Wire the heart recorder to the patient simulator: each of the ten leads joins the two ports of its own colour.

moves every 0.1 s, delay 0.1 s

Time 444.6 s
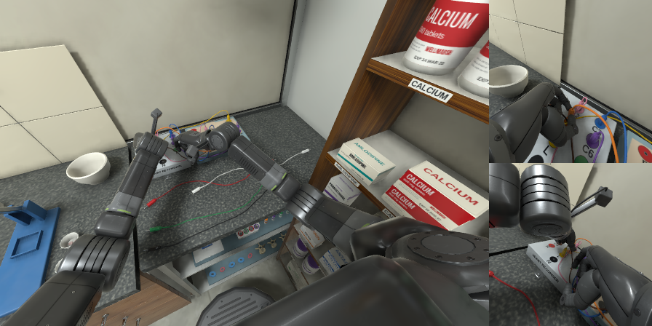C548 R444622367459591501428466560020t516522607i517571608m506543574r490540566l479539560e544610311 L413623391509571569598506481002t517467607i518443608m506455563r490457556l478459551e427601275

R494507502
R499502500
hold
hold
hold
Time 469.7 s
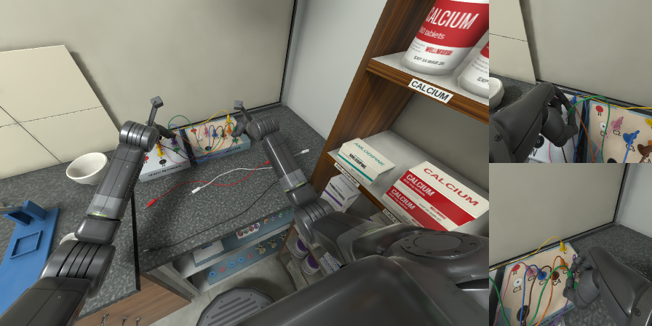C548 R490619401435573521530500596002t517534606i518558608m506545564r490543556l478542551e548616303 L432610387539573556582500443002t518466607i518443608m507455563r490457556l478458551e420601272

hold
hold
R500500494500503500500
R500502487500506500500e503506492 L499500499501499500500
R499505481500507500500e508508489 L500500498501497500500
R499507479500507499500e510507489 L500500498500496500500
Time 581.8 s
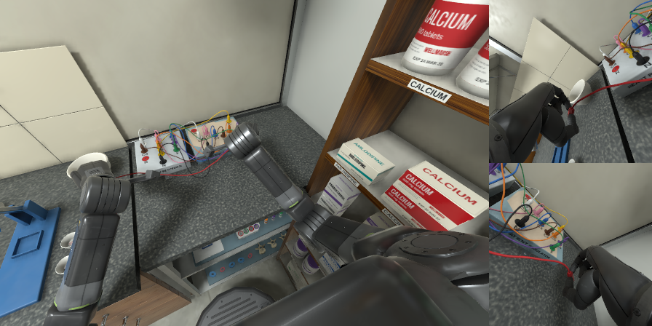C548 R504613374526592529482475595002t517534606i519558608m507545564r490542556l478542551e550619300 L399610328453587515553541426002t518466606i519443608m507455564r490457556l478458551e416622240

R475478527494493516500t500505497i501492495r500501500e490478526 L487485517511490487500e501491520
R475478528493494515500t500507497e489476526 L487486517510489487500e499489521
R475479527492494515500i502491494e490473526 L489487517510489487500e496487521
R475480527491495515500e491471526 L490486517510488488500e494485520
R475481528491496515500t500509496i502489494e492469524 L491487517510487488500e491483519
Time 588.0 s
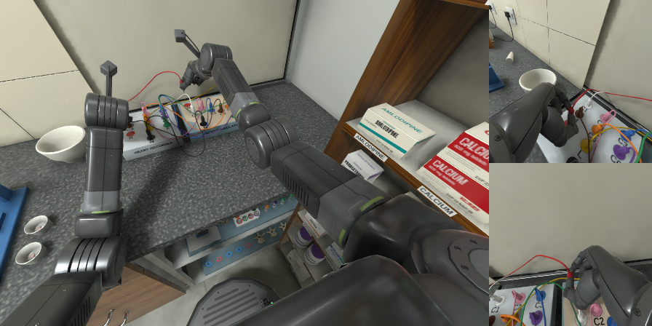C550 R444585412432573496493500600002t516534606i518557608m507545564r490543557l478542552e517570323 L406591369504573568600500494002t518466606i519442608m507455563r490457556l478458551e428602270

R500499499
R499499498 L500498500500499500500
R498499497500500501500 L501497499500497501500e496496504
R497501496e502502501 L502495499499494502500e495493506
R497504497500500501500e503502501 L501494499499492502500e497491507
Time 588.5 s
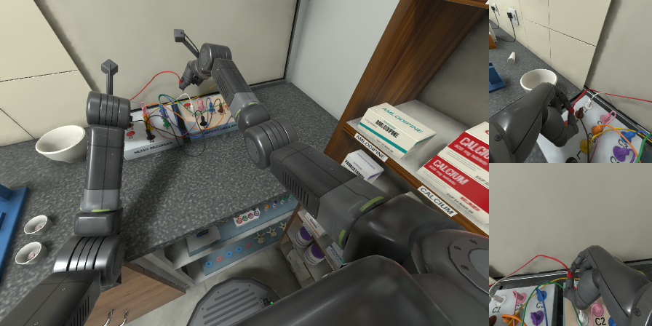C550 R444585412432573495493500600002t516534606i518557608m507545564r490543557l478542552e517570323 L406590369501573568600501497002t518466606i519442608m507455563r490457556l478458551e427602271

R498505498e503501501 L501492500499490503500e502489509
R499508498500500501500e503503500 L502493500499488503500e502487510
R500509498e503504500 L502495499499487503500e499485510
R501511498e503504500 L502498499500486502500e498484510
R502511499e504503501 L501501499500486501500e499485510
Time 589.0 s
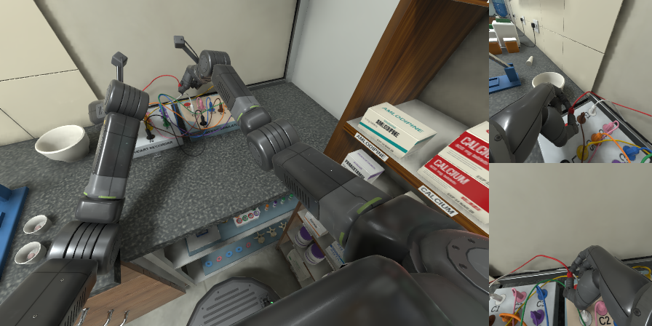C550 R442589412431572496494500600002t516534606i518557608m507545564r490543557l478542552e518572323 L406588369484574565598506517002t518466606i519442608m507455563r490457556l478458551e427596275

R503510500e504502501 L501504499500487500500e500485510
R503509500e504501501 L501504499500487499500e501484510
R503507499e503501501 L501505499500487500500e502484509
R504506500e502501501 L501509499500490500500e502488507
R503504499e501500500 L501514499500493500500e500493504
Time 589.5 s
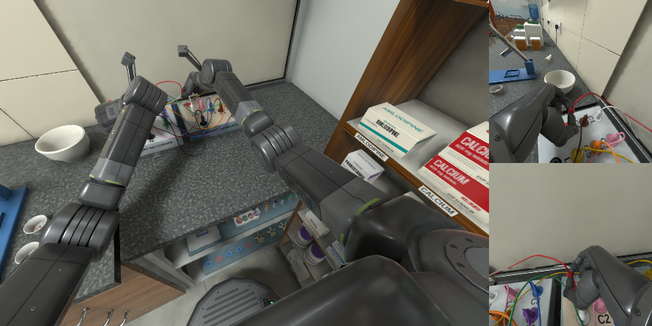C550 R444594412431572496494500600002t516534606i518557608m507545564r490543557l478542552e520574324 L406590369469574560592506540002t518466606i519442608m507455563r490457556l478458551e427588280

R502503499t501505498 L500514499500496500500e498496501
R502501499 L500511499500498500500e498498500
L500506498
R501500498
R500499498
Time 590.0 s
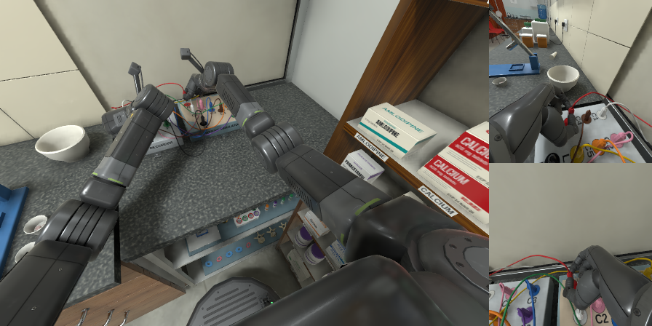C550 R445596413431572496493500600002t517534606i518557608m507545564r490543557l478542552e521575324 L406596369466574558589506545002t518466606i519442608m507455563r490457556l478458551e426587280

hold
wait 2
R501500498 L500502499501500499500
R501501498501500501500 L500505499
R501502498 L500505499501500499500
R500503498 L500503499
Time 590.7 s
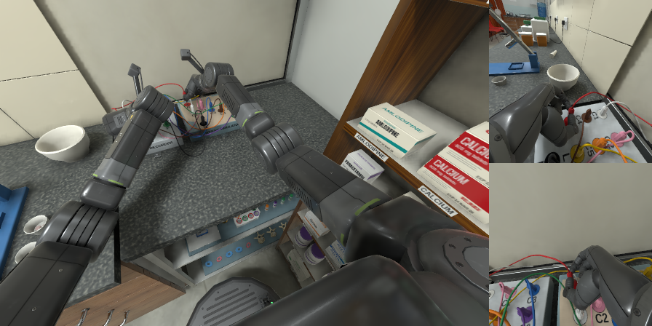C550 R445597412430572496493499600002t517534606i518557608m507545564r490543557l478542552e521575323 L406597369467574559589505545002t518466606i519442608m507455563r490457556l478458551e426588280

R500503498 L501502499
L500502498
R500501498t501505498 L500502499
R501502498t501506497i501493496 L500501499
R501502498t501507497i502492496m500500499r500500499 L501501499
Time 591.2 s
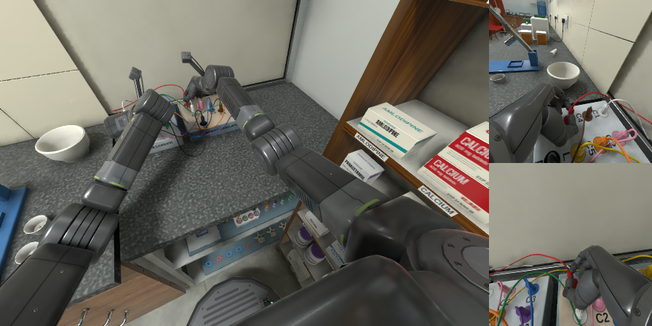C550 R445598412430572496493499600002t517534606i518557608m507545564r490543557l478542552e521576323 L406599369467574559589504545002t518466606i519442608m507455563r490457556l478458551e426589279

R501502498t501508496 L501501498
Rt500509496i502491495l500500499 L500501499
Rt500510495i501490494
L500500499
Lt500495497i500505498
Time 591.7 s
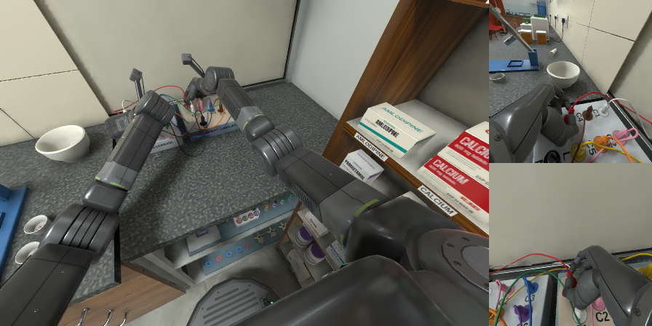C550 R445599413430572496494499600002t518534607i519557608m507545563r490543556l478542551e521576323 L406600369467574559589504545002t518466606i519442608m507455563r490457556l478458551e426589279

Lt500494497
R500500498 Lt500493496i501507497
Lt501492496
Li502509496
Rt501512494i503488493 Lt501490494i502510494
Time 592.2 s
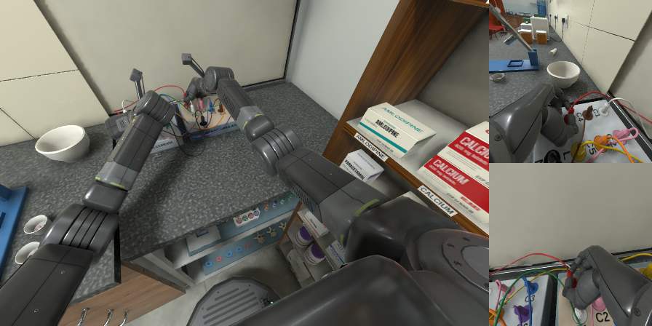C550 R445599413430572496494499600002t518534607i518557608m507545563r490543556l478542551e521576323 L406600369467574559589504545002t518466606i518442608m507455563r490457556l478458551e426589279

Rt502517491i504484490 Lt501485491i503515491
Rt502518490i503483489 Lt501486492i502514492
R500500499t501518490 L500501499t501484491i503515491
R500503499 L499502499t501488493i502512493
R500504498 L499503499t501487493
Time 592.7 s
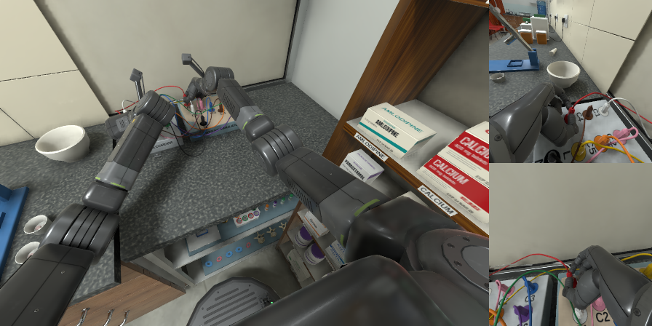C550 R445599413430572496494499600002t518534607i518557609m507545563r490543556l478542551e521576323 L406600369467574559589504545002t518466606i520443608m507455563r490457556l478458551e426589279

Lt501486492i501514491
L499503499t501484491i501515490
hold
R500503498
Lt502484491
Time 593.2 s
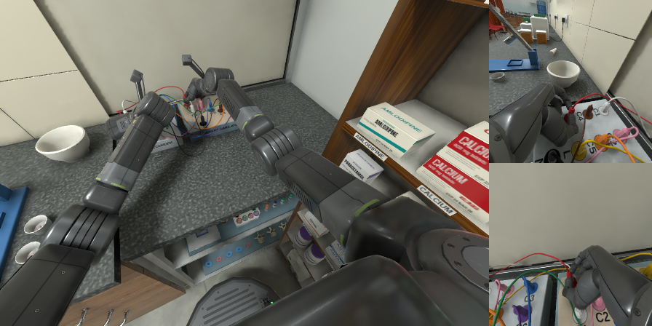C550 R444599413430571496493499600002t518534607i518557609m507545563r490543556l478542551e521576323 L406601369467573559589504545002t518466606i520443608m507455563r490457556l478458551e426589279

hold
hold
hold
hold
hold
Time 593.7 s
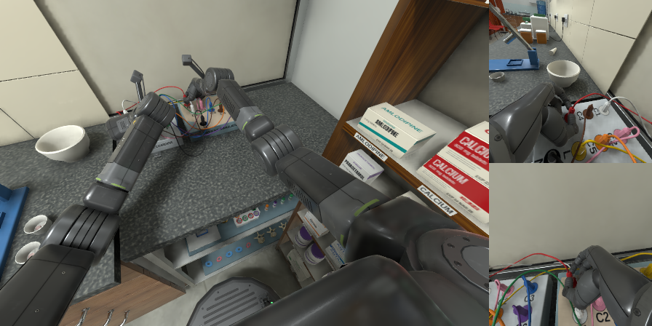C550 R444600413430571496493499600002t518534607i518557609m507545563r490543556l478542551e521576323 L406601369467574559589504545002t518466606i520443608m507455563r490457556l478458551e426589279

hold
hold
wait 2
R501501498t502521487i505481487 L499501498t502482489i502517488
Rt502522485i505479485 Lt503481488i503519486
R501502498 Lt503480488
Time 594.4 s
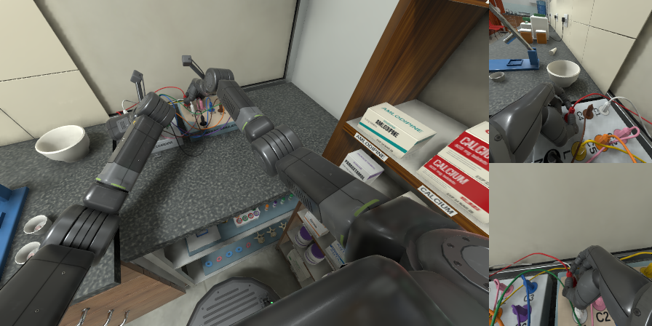C550 R444600413430572496493499600002t518534607i518557609m507545563r490543556l478542551e521577323 L406601369467574559589504545002t518466606i520443608m507455563r490457556l478458551e426590279

Rt502523485 L500502499
Lt502480487i504519487
L500502499
hold
hold
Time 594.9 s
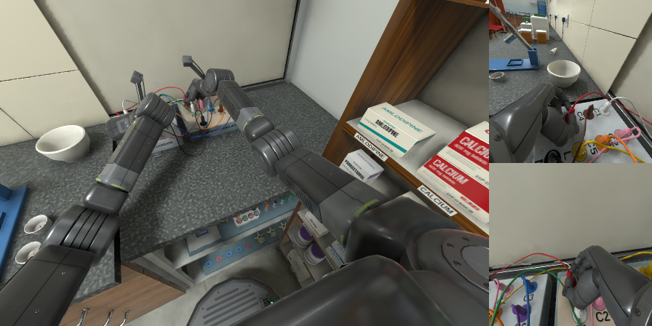C550 R445600413430572496494499600002t519534607i518557609m507545563r490543556l478542551e521577323 L406601369467574559589504545002t520466606i519443608m507455563r490457556l478458551e426590279

hold
Rt503525482i506477482 Lt501477485i504521485
R501502498i506476482 L500502499t502477484i505521484
R501504498i506476481 L500505499
R501507498t502526481 L500507499
R500509498 L500509498
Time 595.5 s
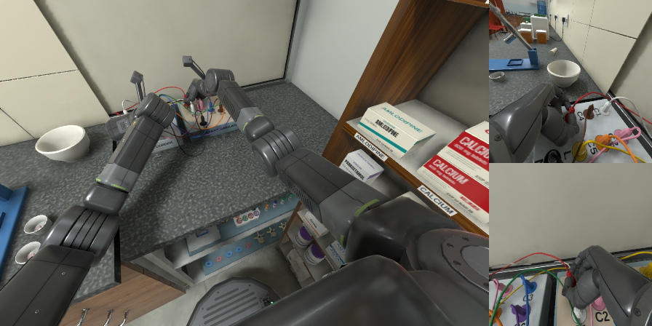C550 R445600413430572496494499600002t520534607i518557609m507545563r490543556l478542551e521577323 L406601369467573559589504545002t520466607i519443608m507455563r490457556l478458551e426590279

R500510498 L500510499
R501510498 L500510499
R501511497 L500507500t499476483i505521486
L500505500
hold
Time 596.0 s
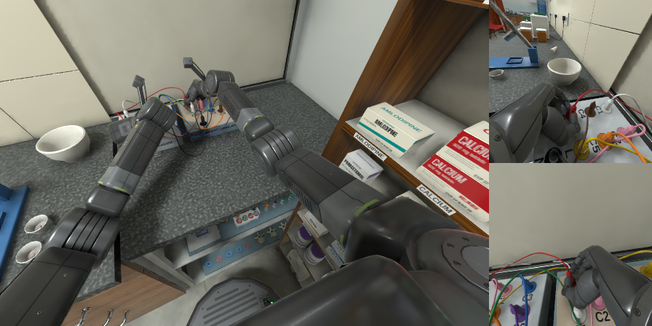C550 R445601413430571497494498600002t520534607i518557609m507545563r490543556l478542551e521577324 L406604369467573559589504545002t522466606i519443607m507455563r490457556l478458551e426591279

hold
hold
hold
Lt498477484i505522484
hold
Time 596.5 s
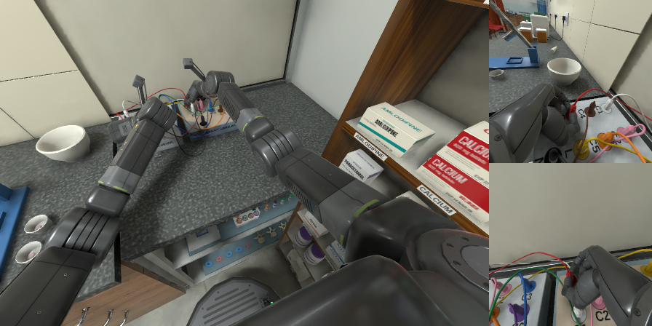C550 R445602413430571497494499600002t520534607i518557609m507545563r490543556l478542551e521577323 L406604369467573559589504545002t522466606i518443608m507455563r490457556l478458551e427591279

hold
hold
hold
hold
hold
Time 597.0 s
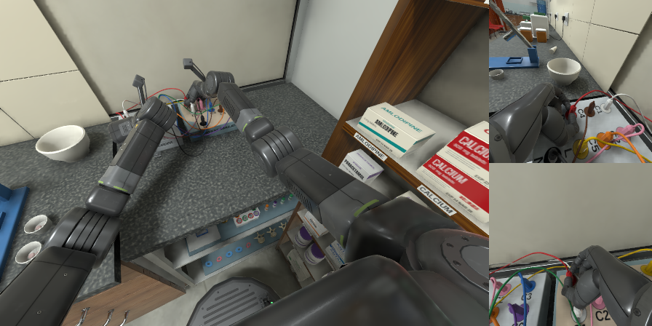C550 R445602413430571497494499600002t520534607i518557609m507545563r490543556l478542551e521577323 L406604369467573559589504545001t520465606i519443608m507455563r490457556l478458551e427591279

L499502498
L499500498t500482489i504518488
Lt500494497i501507497
L499500498t500501500i500499500
Lt500502500
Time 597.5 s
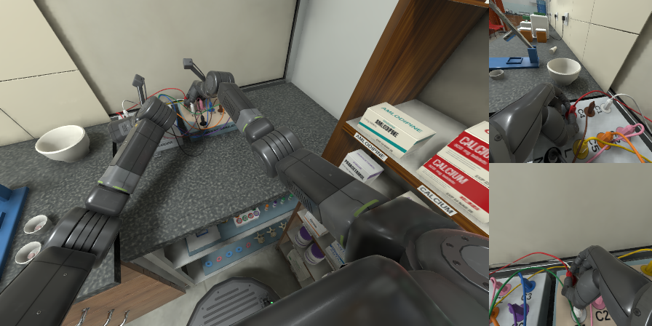C550 R445602413430571496494499600002t520534607i518557608m507545563r490543556l478542551e521577323 L406603369467574559589504545001t519465606i518443609m507455563r490457556l478458551e427591279

Lt500502500i500497500
L500499499t501503500i500497500
Lt500505500i499494500m500501502r500501501l500501501
Lt499504500i499495499m500501505r500500503l500501502
Lt498501500m500502507r500501504l501502507
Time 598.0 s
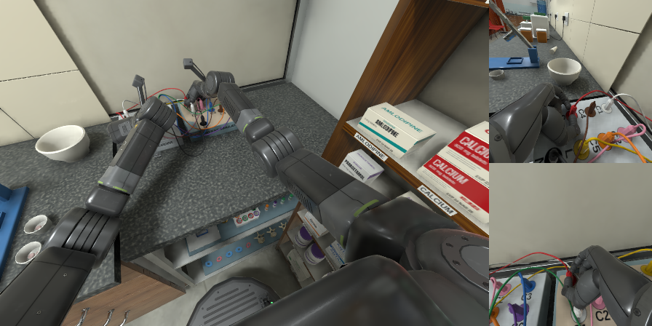C550 R445602413430571497494499600002t520534607i518557608m507545563r490543556l478542551e521577323 L406604369467574559589504545007t520469606i518439609m507455563r490457556l478459551e427591278

Lm500501507r500502507
L500498499m500500506r500501504l501503507
L500492501502500498500r500499503l500500506
L500485503503500497500r500500502l500500506
L500480504502500497500i500501500m499500501l500499502
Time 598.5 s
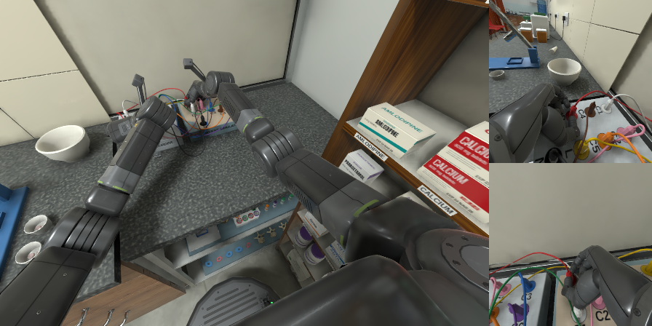C550 R445602413430571497494499600002t520534607i518557608m507545563r490543556l478542551e521578323 L406603369468574559589503545009t518470606i518435608m507457573r490459563l479462560e427591279

L500481504l501500499
L500488502r500501501l500499497
Lm500500501l500500498
hold
Lr500500501
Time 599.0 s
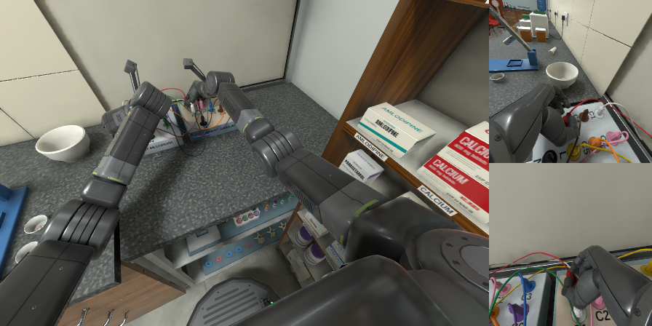C550 R445602413430571497494499600002t520534607i518557608m507545563r490543556l478542551e521578323 L406596371470574561589500545009t518470606i518436608m506457574r490460566l478461560e427587281

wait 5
L499499500
Lt499497500i500503500
Lt500495500i501505500
L501499499
Lt500497500i501505500
Li501505500
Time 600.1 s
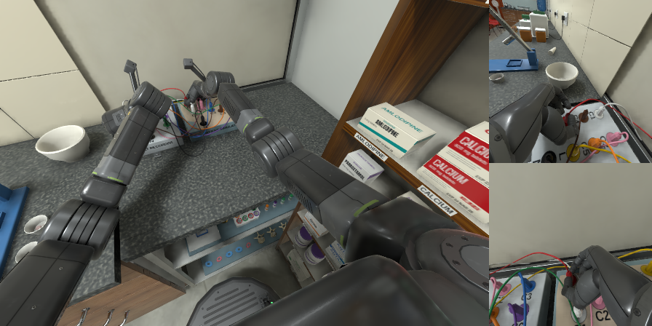C550 R445602413430571497494499600002t520534607i518557608m507545563r490543556l478542551e521578323 L406596371469574561589500545003t518466606i518440608m506457574r490460566l478461560e427587281

Lt500499500i500505500
Lt500498500i500505500
Lt500497500i500505500
Lt500497500
Lt500497500i501505499
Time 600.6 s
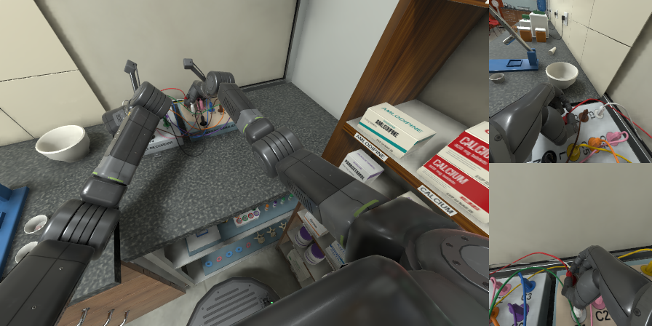C550 R445602413430571497494499600002t520534607i518557608m507545563r490543556l478542551e521578323 L406596371469574561589500545000t518464606i519446608m506457574r490460566l478461560e427587281

Lt500496500i501505498
Lt500495500i501505498
Lt500496497i501505496
Lt501487491i503514489m500500497r500500497l501500498
Lt503478484i505521482l501500497
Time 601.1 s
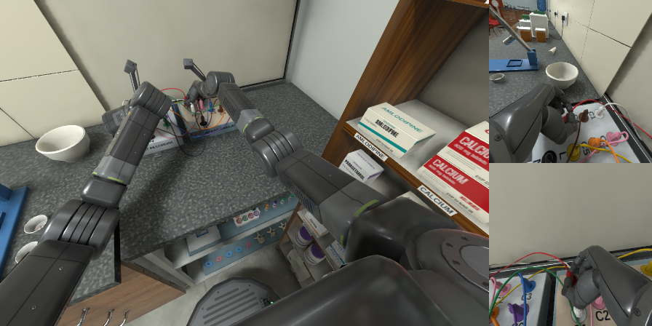C550 R445602413430571497494498600002t520534607i518557608m507545563r490543556l478542551e521578323 L406596371469573561589500545000t518462607i519448609m506457574r490460566l478461560e427587281

Lt503476482i505523480m500500497r500500497
Lt503477484i505522482m500500497r500500497l501500497
Lt503478484m500500497r500500497
L500498499m500500497r500500497l501499497
L499499498i505521482m500500497r500500497
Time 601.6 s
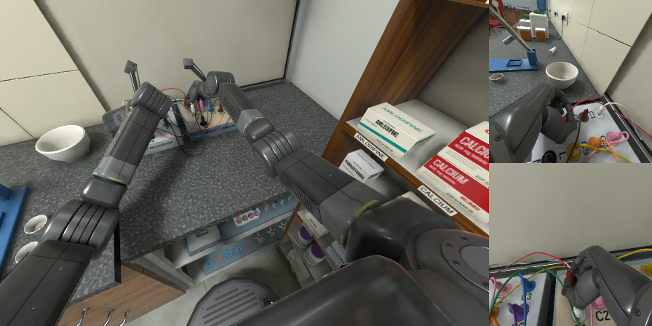C550 R445602413430571497494498600002t520534607i518557608m507545563r490543556l478542551e521578323 L406596371469574560589500545000t518459606i520451607m506457570r490460562l479461556e427587281

L499500498t504477483m500500497l500500498
L499501498m500500497r500499497l500500498
L499502498t504479485i505520484m500500497l500500498
L499505498t503483488i504517487m500500497r500499498l500499498
L499508498t502485490i503515489m500499498r499499498
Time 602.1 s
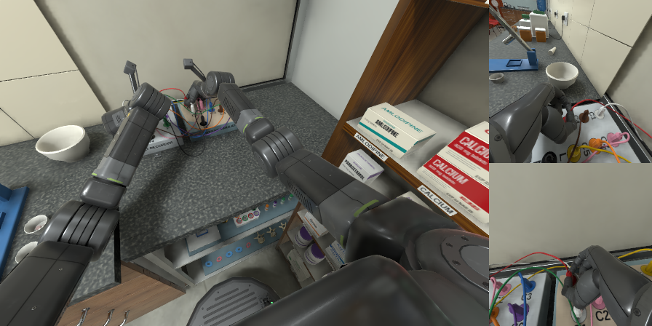C550 R445602413430571497494498600002t520534607i518557608m507545563r490543556l478542551e521578323 L405596371469573561589500545000t518459606i520451607m506457565r491459558l479460553e426587280

L499511498t503482488i504517487l500499499
R500506498 L499513498t503480487i504518486m500498499r499498499l500499499e497503498
L500514498t503478485i505520484
L500512499t503477484i505521483l500499500
L500512499
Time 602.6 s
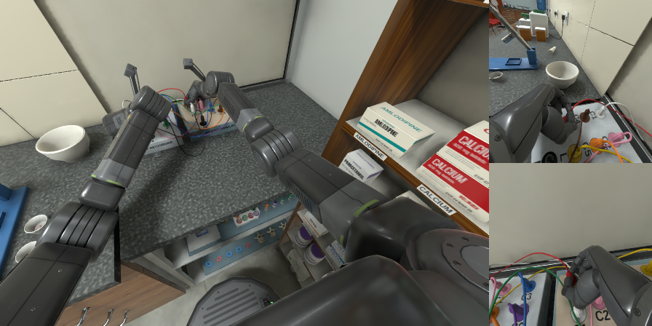C550 R445602413430571497494499600002t520534607i518557608m507545563r490543556l478542551e521577324 L405598371469573562589500545000t518460605i520451606m506455562r490458556l478459551e425588280

hold
L499513499
hold
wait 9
Re508501502
Re512499505
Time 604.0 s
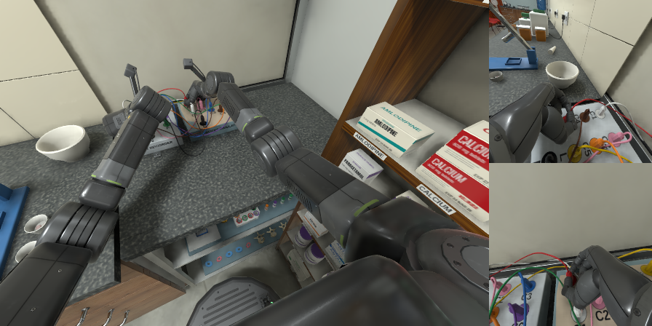C550 R444602413430571497494498600002t520534607i518557608m507545563r490543556l478542551e520577324 L405598371469572562589500545000t518460605i520451606m506455562r490457556l478458551e425588281

Re512498505
Re511498505
Re511496505
Re510495505
Re509495504
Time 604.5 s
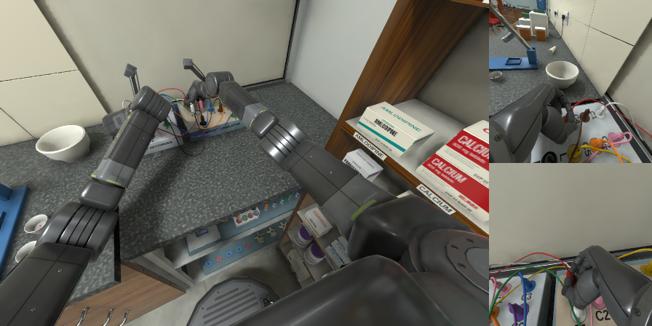C550 R444602413430571497494498600002t520534607i518557608m507545563r490543556l478542551e526574327 L405598371469572562589500545000t518460605i520451606m506455562r490457556l478458551e425588281

Re509495504
Re508494504
Re507493504
Re507492504
Re506492504
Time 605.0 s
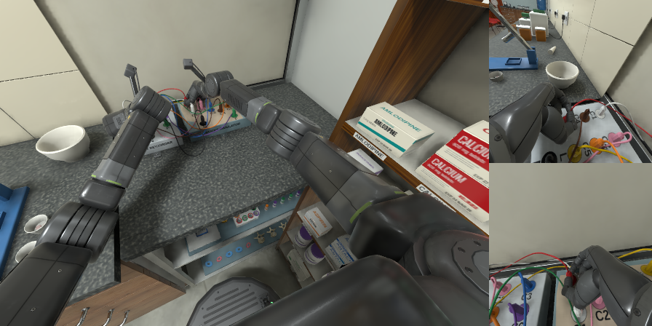C550 R444602413430571497494499600002t520534607i518557608m507545563r490543556l478542551e529569329 L405598371469572562589500545000t518460605i520451606m506455562r490457556l478458551e425588280

Re505492503
hold
hold
hold
R500502498 L499506499499500500500
R500500498t501526482 L499501499500500500500i505520484
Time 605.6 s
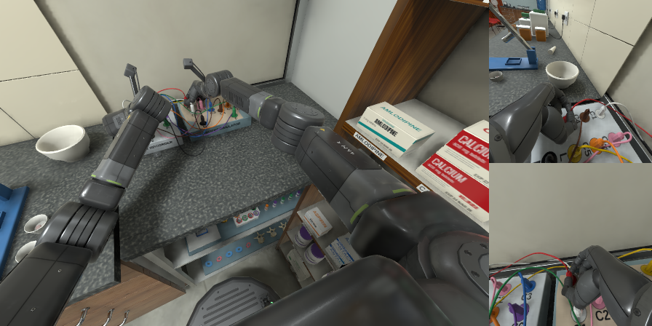C550 R444602413430571497494499600002t520534607i518557609m507545563r490543556l478542551e530565330 L405598371469572562589500545000t518460605i520451606m506455562r490457556l478458551e425588281

R500499498500500500500t500520488i504482488m500499503r500499502l500499501 L499500499t502484490i503513490m500501503r500501502l500501501
Rt499507495i501496495m500499506r500498507l501498505 L499500498t500499497i500497498m500503505r500502506l501501503
Rt498496499i500506499m500498508r500498506l500499506 Lt500509502i498486501m500501507l501503506
Rt497495499i499508499l501498507 Lt499512502i497484502m500500509r500501508l501502507
Rt497494500i499509500m500500503r500500502 L500499498t499513502i497485502m500500507
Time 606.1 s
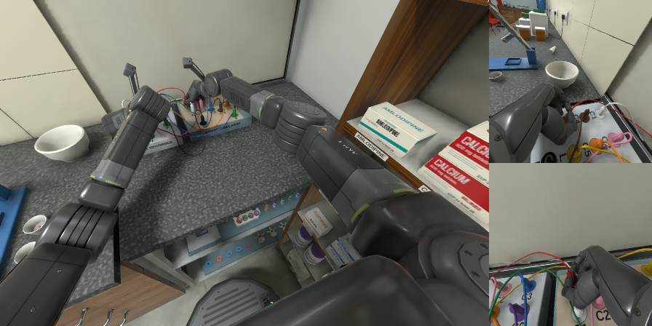C551 R445602412430572496494499600003t519533606i518559607m507543569r490541562l478540556e532565330 L405598370469572562589500545000t518463605i519443606m506457568r490459561l479461555e425588279

Rt497495500i499504500m499501504r500500502 Lt499510501i499495501r500501503
Ri500501500r500500502l500500501 Lt500502500m500500502r500500501l500500501
R501498498r500500502 L501498499t500498500i500502500
R502495498m500500501r500500502 L501494498
R502490498i500499500 L501488498
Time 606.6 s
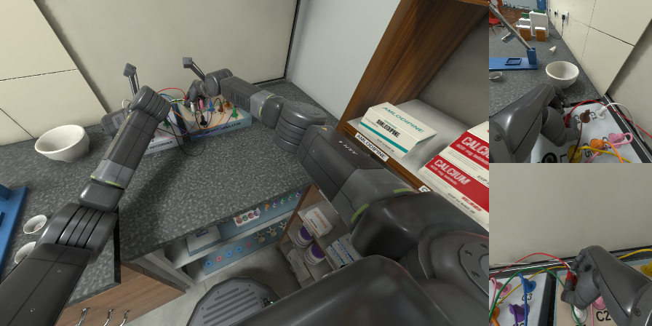C551 R445602412430572496494499600011t517528606i518566607m506544574r490540565l478539559e532565330 L405597370469572562589500545011t517472607i517435608m506457574r490460566l478461559e425588279

R503483498 L499481496500501500500
R503477498t498494500i499504500 L498476495500502500500t500503500i500497500
R503472499t499494500 L494472492500505500500t500505500i500496500
R503471500t501497500 L490470490500508500500
R503473501 L488473490501509500500t500502500
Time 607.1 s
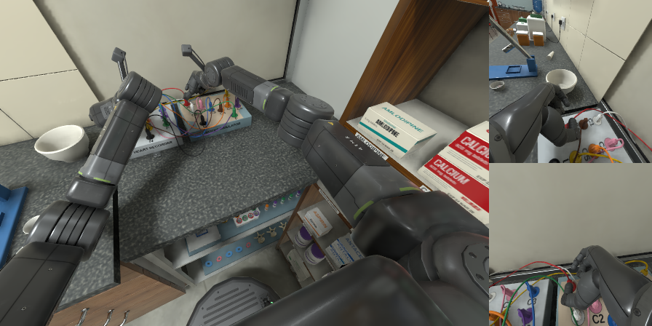C551 R446592413430571496494499600018t515523606i517569607m506543574r490540566l478539559e534561331 L404586368472572563592500540015t517475607i517432608m506456574r490460566l478461559e422586280

R503477501t501501500 L489479491501509499500
R503483500 L491485493500507499500e485497494
R503488500t500501500 L494490495500504500500e489497496
L498494497
R501498499 L500498498500501500500
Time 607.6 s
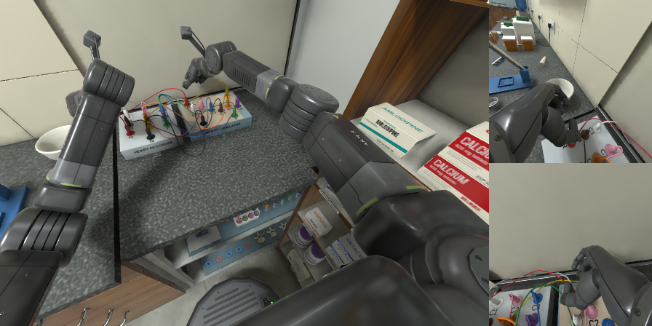C550 R447583414430571496494499600017t517524606i517569607m506543574r490540566l478539559e535557332 L400578365480572566596499529017t517475607i517431608m506456575r490460566l478461559e414585276

hold
hold
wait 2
R501499498
hold
hold
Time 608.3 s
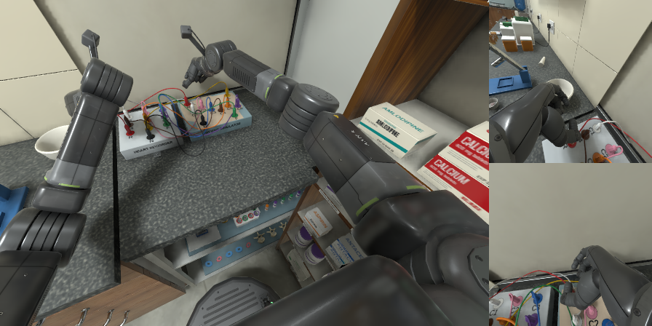C551 R447583414430571496494499600017t517524606i517569607m506543574r490540566l478539559e535556332 L400578365481572566596499529017t517475607i517431608m506456575r490460566l478461559e414585276

hold
R500496497 L500497499e505500501
R500489497e495498497 L500490499e515499501
R501480497501500500500e491495493 L501481498501500500500e523494501
R501474498e487489491 L501474498e526487501
R501471498e485483491 L500471498e525482503
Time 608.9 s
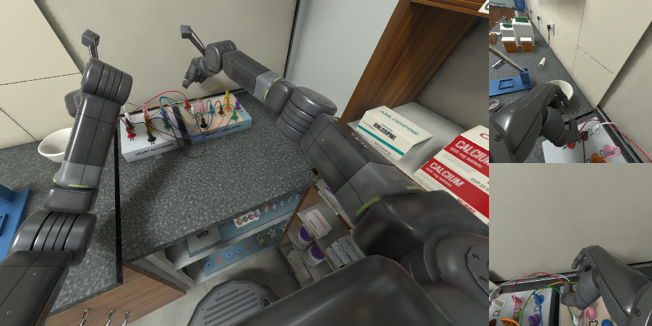C550 R447582415430571497494498600017t517524606i517569607m506543574r490540566l478539559e534559331 L399577366481572567596499528017t517475607i517431608m506456575r490460566l478461559e418588277

R500475498e486481492 L500475499e521481502
R499479498e488480493 L500478499e518481501
R499481499e489479494 L499481500e515482500
R500481498e490480494 L500481499e515482500
R501479498e490479494 L500479499e517480501
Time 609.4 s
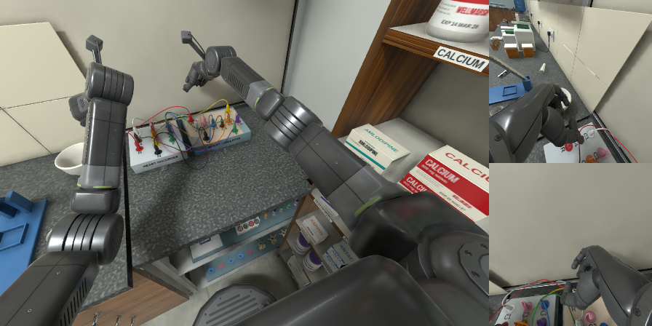C549 R446582418430571497494498600017t517524606i517569607m506543574r490540566l478539559e527561331 L398577369481572567596499528017t517475607i517431608m506456575r490460566l478461559e427590281

R501480498e490478494 L500480499e519480501
R500486498e490482495 L500485499e520484500
Re492491496 Le517493501
hold
hold
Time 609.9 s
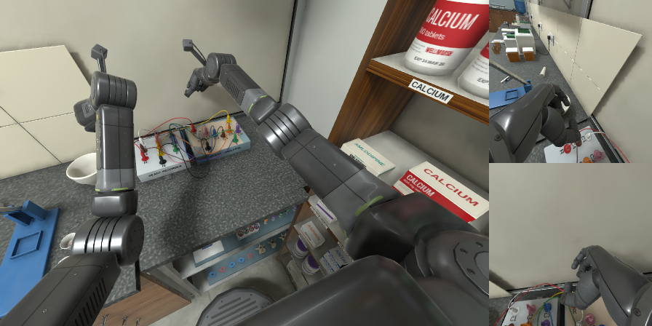C548 R445585419430571497494498600017t517524606i517569607m506543574r490540566l478539559e523563330 L397580370481572567596499528017t517475607i517431608m506456575r490460566l478461559e436593282

hold
hold
hold
hold
hold
